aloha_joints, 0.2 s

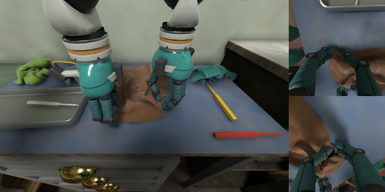R joints 77 38 -78 103 76 -82 -146, 395 -55 840, 0 0 -100, -69 -72 0, 10, tips 0 -20 145, 12 5 147, -12 9 148. L joints 108 39 -117 115 88 -48 -87, 354 81 839, 1 0 -100, 100 -1 1, 12, tips 0 13 146, 12 -11 147, -12 -21 147. Torso joints 487. Base. Head 0 43. Camera 190 0 1049, 73 0 -68, 0 -100 0
[1.877, 0.684, -2.045, 2.000, 1.540, -0.832, -1.523, 0.09, 0.000, 0.013, 0.146, 0.012, -0.011, 0.147, -0.012, -0.021, 0.147, 1.341, 0.662, -1.353, 1.795, 1.324, -1.431, -2.540, 0.08, 0.000, -0.020, 0.145, 0.012, 0.005, 0.147, -0.012, 0.009, 0.148, 0.487, 0.000, 0.000, 0.000, 0.003, 0.749]

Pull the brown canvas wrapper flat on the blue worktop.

[1.873, 0.677, -2.050, 1.995, 1.526, -0.829, -1.509, 0.00, 0.000, 0.007, 0.146, 0.012, -0.005, 0.147, -0.012, -0.018, 0.147, 1.342, 0.659, -1.356, 1.790, 1.321, -1.431, -2.540, 0.00, 0.000, -0.020, 0.145, 0.012, 0.000, 0.147, -0.012, 0.002, 0.147, 0.486, 0.000, 0.000, 0.000, 0.003, 0.749]
